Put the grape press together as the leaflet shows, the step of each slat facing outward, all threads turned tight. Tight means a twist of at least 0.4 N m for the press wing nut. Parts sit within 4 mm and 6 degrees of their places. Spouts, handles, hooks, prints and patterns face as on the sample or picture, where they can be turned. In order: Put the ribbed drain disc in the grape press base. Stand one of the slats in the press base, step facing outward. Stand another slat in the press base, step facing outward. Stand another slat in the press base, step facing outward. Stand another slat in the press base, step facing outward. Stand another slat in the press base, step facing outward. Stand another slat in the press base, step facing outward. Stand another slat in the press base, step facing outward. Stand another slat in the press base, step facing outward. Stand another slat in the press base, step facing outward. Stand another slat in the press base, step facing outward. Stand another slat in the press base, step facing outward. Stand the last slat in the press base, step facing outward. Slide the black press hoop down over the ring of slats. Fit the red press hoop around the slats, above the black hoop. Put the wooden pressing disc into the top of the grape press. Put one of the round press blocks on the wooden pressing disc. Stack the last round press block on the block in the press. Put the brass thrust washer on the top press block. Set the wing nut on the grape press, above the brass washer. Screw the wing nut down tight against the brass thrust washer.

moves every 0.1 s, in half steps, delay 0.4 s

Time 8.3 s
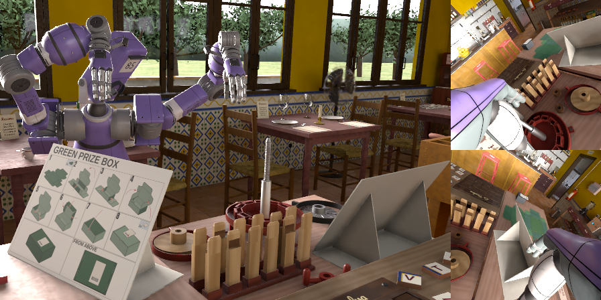C512 R411532598500600500524500403096t515488623i521606624m504606625r487607622e341519604 L507537647500600500476500597096t515512623i521394624m504394625r487393622e489534727

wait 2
Li501500500r500511501
Li502500500m501500500r500542494
Li502500500m502500500r502563467
Lr503549448
Lr502521457
Lr501502478
Lr500500492
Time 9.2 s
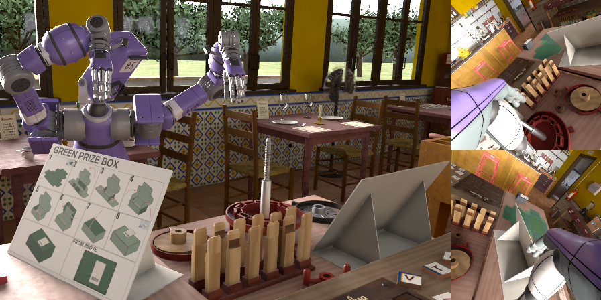C512 R411532598500600500524500403096t515488623i521606624m504606625r487607622e341519604 L507537647500600500476500597096t515512623i523395624m505394625r487425619e489534727

Lr500500497
hold
Ri501500500r500489501
Ri502500500m501500500r500458494
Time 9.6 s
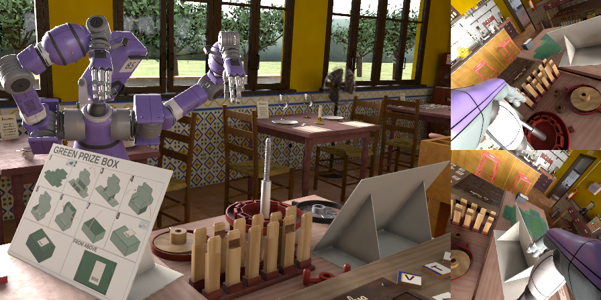C512 R411532598500600500524500403096t515488623i521606624m504606625r487607622e341519604 L507537647500600500476500597096t515512623i523394624m506394625r490460568e489534727

Rm502500500r502437467
Rm502500500r503451448
Ri501500500r502480459
Rr501497481
Rr500499493
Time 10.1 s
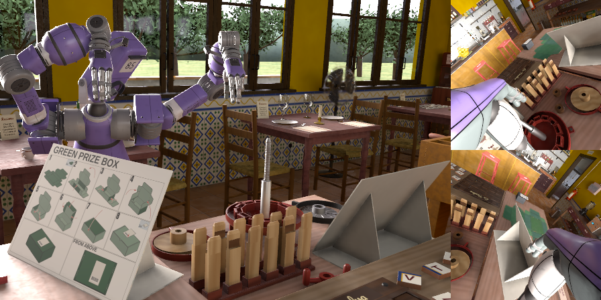C512 R411532598500600500524500403096t515488623i522605624m504606625r487588622e341519604 L507537647500600500476500597096t515512623i523394624m506394625r490460566e489534727

Rr500500495
hold
Rr500501498
R500502500e498496498 L500502500e503498504
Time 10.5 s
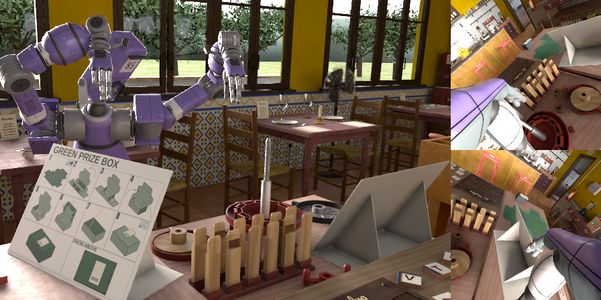C512 R411532598500600500524500403096t515488623i524605624m506606625r490540571e341519604 L507537647500600500476500597096t515512623i523394624m506394625r490460566e489534727

Re495494497 Le503496506
Re495492495 Le505494505
Re495490495 Le505494505
Re493488495 Le505492507
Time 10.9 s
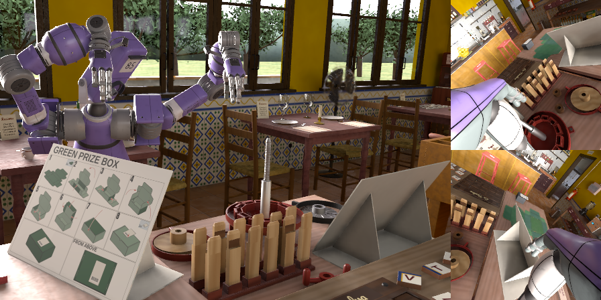C512 R411532598500600500524500403096t515488623i524605624m506606625r490540566e341519604 L507537647500600500476500597096t515512623i523394624m506394625r490460566e489534727

Re493488495 Le505492507
Re493486495 Le505490509
Re493484493 Le504488512
R500502500e493482493 L500502500e504484512
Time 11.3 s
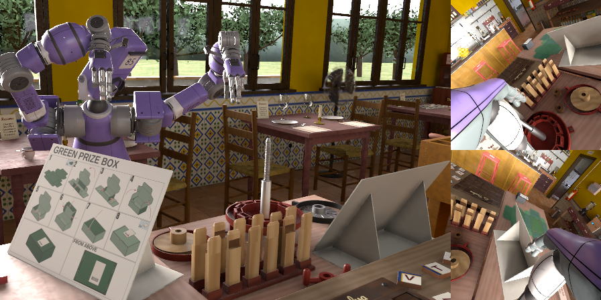C512 R411532598500600500524500403096t515488623i524605624m506606625r490540566e340518604 L507537647500600500476500597096t515512623i523394624m506394625r490460566e490533728

Re493482493 Le504484512
Re491478495 Le502480514
Re491478495 Le500478514
Re493478495 Le500478514
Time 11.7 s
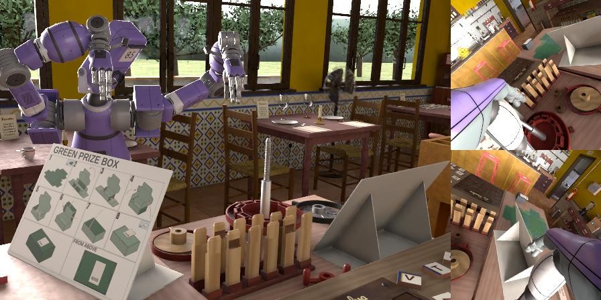C512 R411532598500600500524500403096t515488623i524605624m506606625r490540566e338514602 L507537647500600500476500597096t515512623i523394624m506394625r490460566e491531730

Re493478495 Le500476514
Re492476497 Le498470514
R500502498e492478497 Le498470514
Re493478497 Le498470514
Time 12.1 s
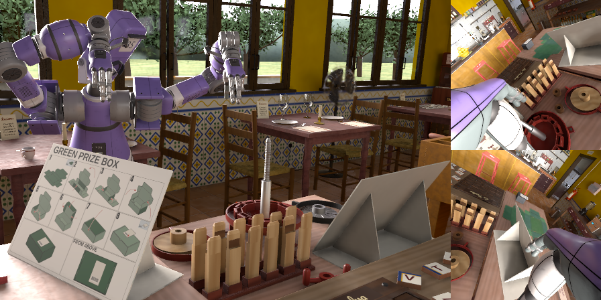C512 R411533598500600500524500403096t515488623i524605624m506606625r490540566e337510601 L507537647500600500476500597096t515512623i523394624m506394625r490460566e491527733

Re494474499 Le498466514
Re492472501 Le498464514
Re492472503 L500502500e498464514
Re493474505 Le500464512
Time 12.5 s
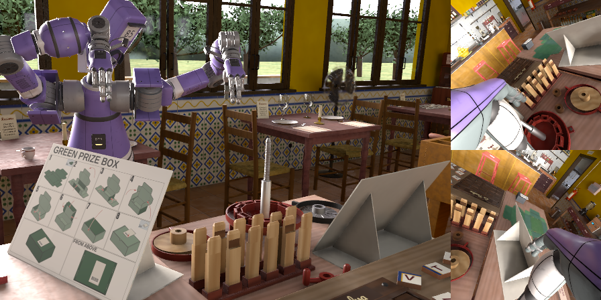C512 R411533598500600500524500403096t515488623i524605624m506606625r490540566e335505600 L507537647500600500476500597096t515512623i523394624m506394625r490460566e491521736

Re493472505 Le502464512
Re493470509 Le504462512
Re493472509 L500500500e503466510
Re493478509 Le503472508
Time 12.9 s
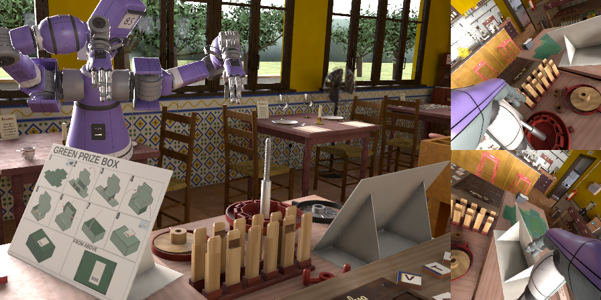C512 R411533598500600500524500403096t515488623i524605624m506606625r490540566e334499601 L507537647500600500476500597096t515512623i523394624m506394625r490460566e491513739

R500500500e495480509 Le503476506
Re495480511 L500498500e503480506
R500496502e495484511 Le505484503
Re497486508 L500496500
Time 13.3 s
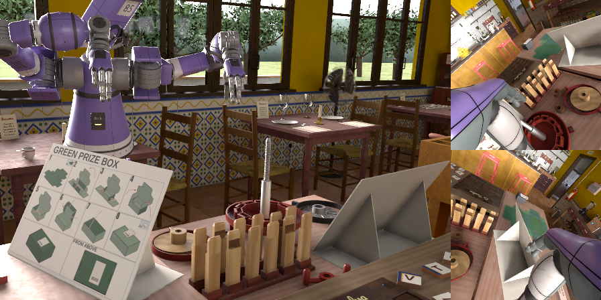C512 R411533598500600500524500403096t515488623i524605624m506606625r490540566e332492602 L507537647500600500476500597096t515512623i523394624m506394625r490460566e491506742

Re497490507 Le503490504
R500498500
R500494500 L500496502
hold
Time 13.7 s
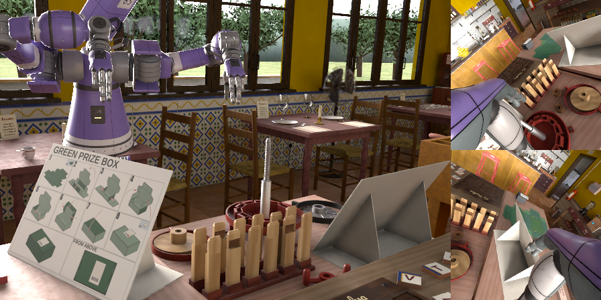C512 R411533598500600500524500403096t515488623i524605624m506606625r490540566e331489604 L507537647500600500476500597096t515512623i523394624m506394625r490460566e492501743

hold
hold
L500498500
hold
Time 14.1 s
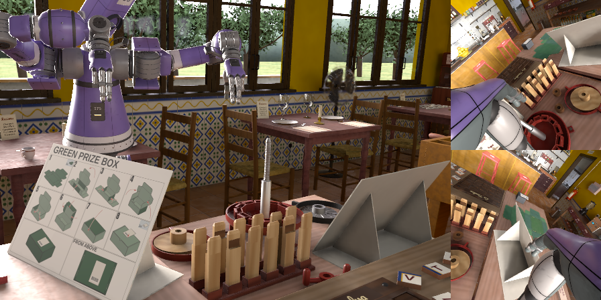C512 R411533598500600500524500403096t515488623i524605624m506606625r490540566e331487605 L507537647500600501476499597096t515512623i523394624m506394625r490460566e492500743

R500500500
R501502504502500500500
R503508510508500497500e496496503
R509514519513498494500e499494504
R512520527517498493500e498496502
R513528534525500492500e498498500
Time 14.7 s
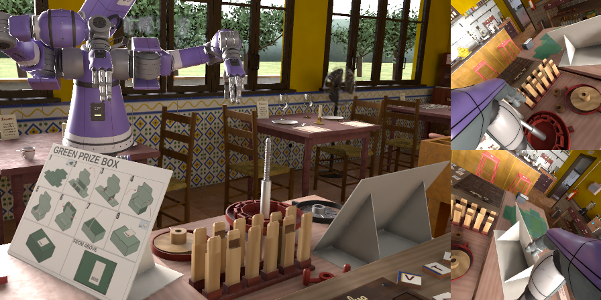C512 R411532598500600500524500403096t515488623i524605624m506606625r490540566e331487605 L507537647500600500476500597096t515512623i523394624m506394625r490460566e492500743

R516528544531500489500e498500500
R520528554538502486500e496500501
R521528562544506484500e496500501
R524524567550510483500e494500499
